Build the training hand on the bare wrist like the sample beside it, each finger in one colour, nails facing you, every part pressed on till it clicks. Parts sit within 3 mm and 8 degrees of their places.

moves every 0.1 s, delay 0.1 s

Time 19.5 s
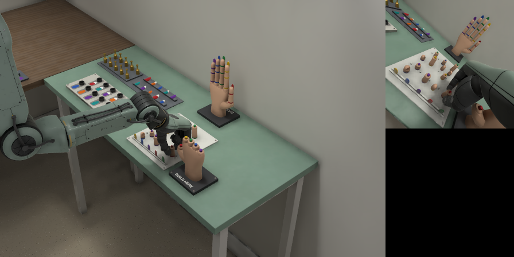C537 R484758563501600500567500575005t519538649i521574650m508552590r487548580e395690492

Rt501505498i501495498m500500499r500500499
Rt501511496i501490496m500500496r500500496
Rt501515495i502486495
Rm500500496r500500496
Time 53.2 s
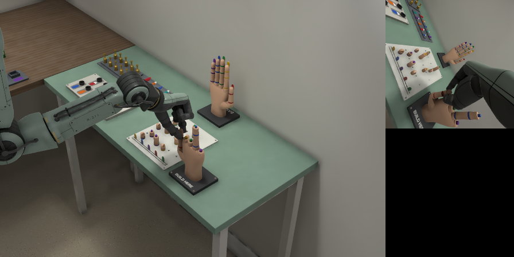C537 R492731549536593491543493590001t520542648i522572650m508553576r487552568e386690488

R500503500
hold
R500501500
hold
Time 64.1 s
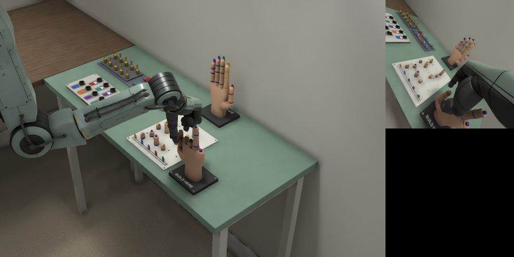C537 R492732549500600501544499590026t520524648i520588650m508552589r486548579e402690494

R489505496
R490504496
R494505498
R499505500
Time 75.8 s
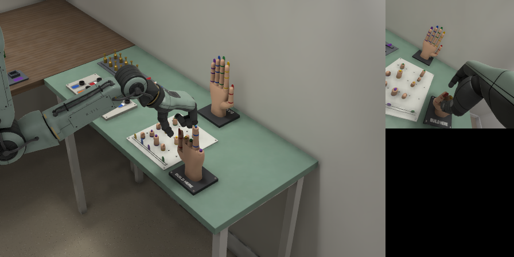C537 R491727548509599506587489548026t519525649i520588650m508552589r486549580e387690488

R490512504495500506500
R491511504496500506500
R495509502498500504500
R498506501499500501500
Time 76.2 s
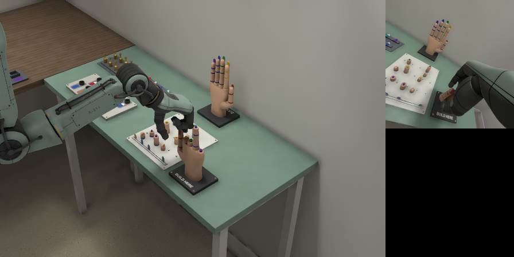C537 R487732550500600501587499549026t519525649i520588650m508552589r486549580e389690489

R499505500
R499507500
R499508499
R499511499
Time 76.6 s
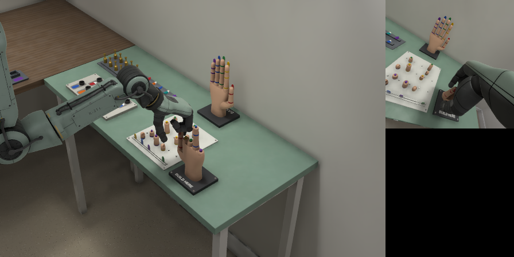C537 R487733550501600500587499549026t519525649i520588650m508552588r486549580e389690489

R498514499m499501503
R497516499
R497517498
R497517498
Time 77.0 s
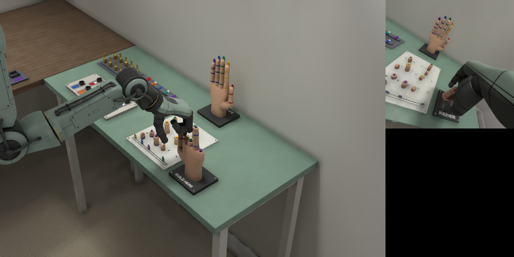C537 R487735550503600501587497549026t519525649i520588650m508552584r486549580e388690488

Rm500501506
Rm500501507
R497509499m500501508
R497501499m500501509
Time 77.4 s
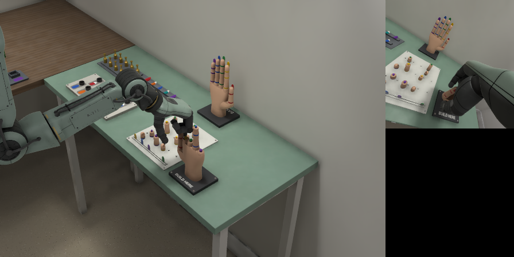C537 R487735550503600501587497549026t519525649i520588650m508553584r486549580e388690488

R499494499m500501509
R500488500m500500508
R501480500m500500503
R500476500m500499499
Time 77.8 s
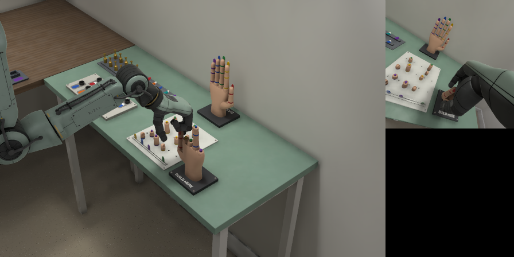C537 R487731550501600500587499549026t519525649i520588650m508553595r486549580e389690489

R500478500m500500496
R500483500m500500496
R500491500
hold
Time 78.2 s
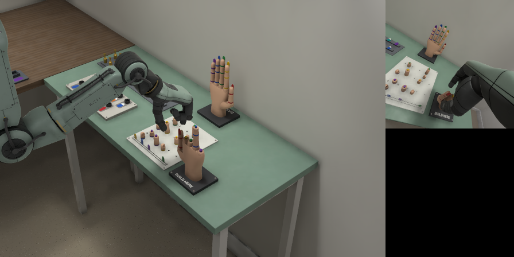C537 R487722550501600500587499549026t519525649i520588650m508553591r486549580e391690490

R500500500m500500499
hold
hold
R499506508t500504500i500497500
R497512518t500505500i500495500
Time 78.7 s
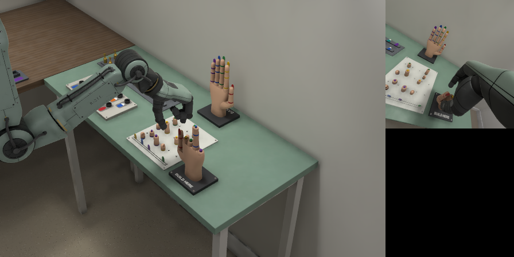C537 R487722550500600500587500549026t519525649i520588650m508553590r486549580e391690490

R495518528t500505500i500495500
R494522536t500504500i500495500
R494525541500499500500t500504500i501495500
R493527542t500503499m500500499r500500499
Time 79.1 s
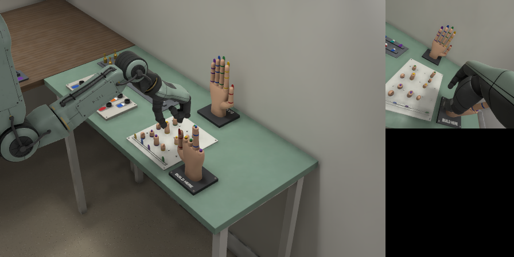C537 R485729561500600500587500549018t520530649i520583650m508553589r486549580e394690492

R493527542t499500500i500499500m499500500r500499500
R493527542t500501500i500499500r500499500
R493525541t500504500i500495499m500500499r500500499
R494523538501499500500t500499500i500499500m500500501r500501500
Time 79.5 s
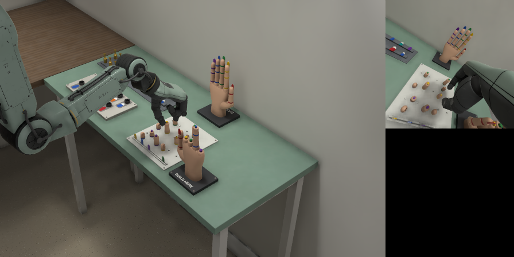C537 R481742582500600499587501549014t519533649i521579650m507553589r486548579e401690500

R495519530t500499500i500501500m500500501
R497513520t500499500m500500501r500500501
R498506510
hold
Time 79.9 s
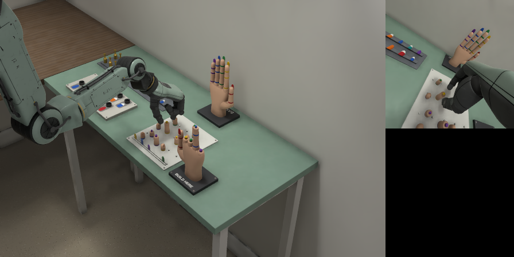C537 R479750593500600499587501550014t519533648i521579650m508553590r486549579e404689505

hold
hold
hold
R501507500
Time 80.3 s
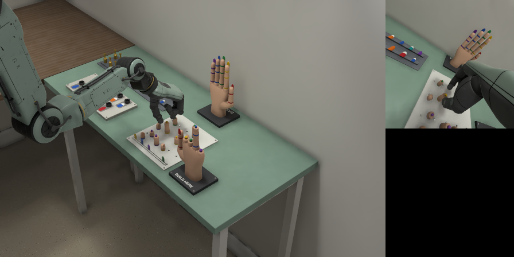C537 R479750594500600500587500550013t519533648i521579650m508553590r486548580e404689506

R501513499
R500515499
R500513500
R500508500
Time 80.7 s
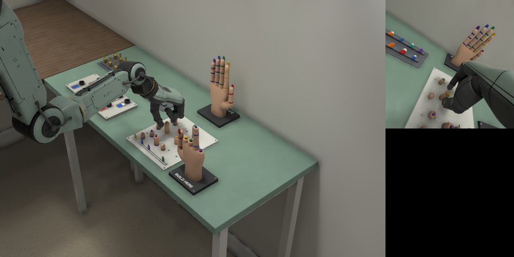C537 R479755594500600500587500550013t519533648i521579650m508553590r486548580e405689506

hold
R500500500
hold
Rt500501500i500499500
Rt500505500i500496500
hold
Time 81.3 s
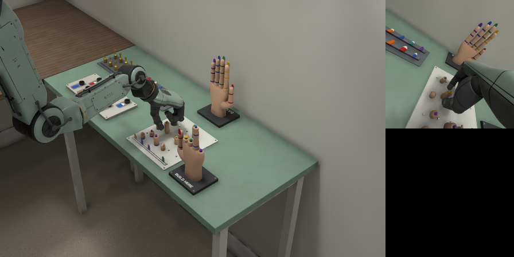C537 R479756594500600500587500550012t519534648i521578650m508553590r486548580e405689506

Rt500504500i500496500
Rt500504500i500496500
Ri500496500
Rt500504500i501495500
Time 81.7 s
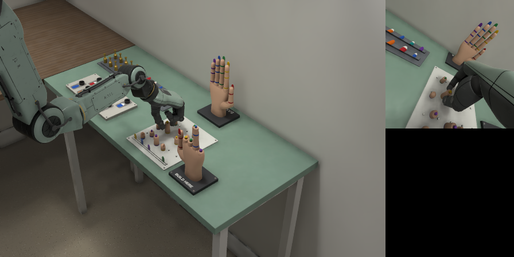C537 R479756594500600500587500550005t520539649i521574650m508553590r486548580e405689506

Rt500502499i500497499
Rt500508497i501492497m500500497r500500497
Rt501514495i502487495m500499496r500500496
Rt502515496i502487496m500500496
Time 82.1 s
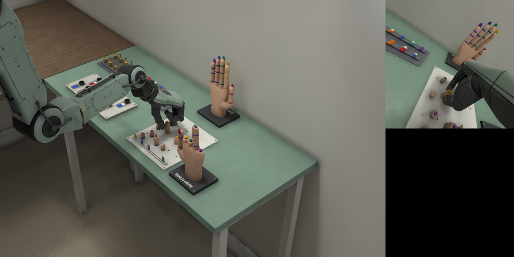C537 R479756594500600500587500550003t519540648i521572650m508553588r486548578e405689506

R500496500i502487496m500500496r500500497
R501491498500499500500m500500496r500500497
R505486490500495500500t502513496m500500496r500500497
R511482480500491500500m500500496r500501497
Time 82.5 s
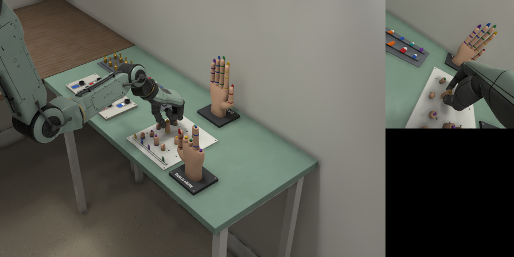C537 R480754593500600500586500551002t519541648i521572650m508553584r487548574e404689506

R516476472501487500500m500500496r500501497
R519472466500485499500
R521470464500484499500m500500497r500501497
R521469463500483500500
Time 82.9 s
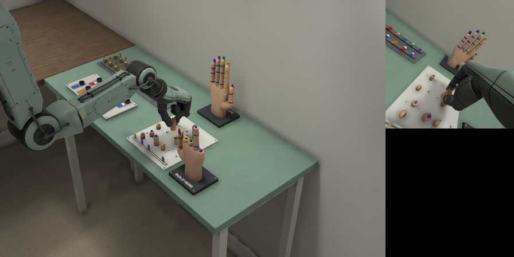C537 R486744582501600501576499565002t519541648i521572650m508553579r486549571e403690500

R522468463500482500500m500501498r500501498
R522469463500482500500
R521469462499483500500m500501499r500501499
R520469461499484500500
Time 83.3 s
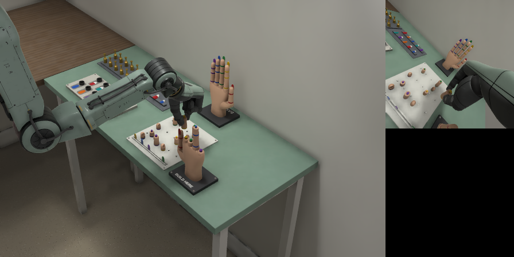C537 R495730566501600502556497583002t519541648i521572650m508554576r486551568e407689498

R510474461499483500500
R498481462499481500500
R490494472500483501500
R488506484500488501500
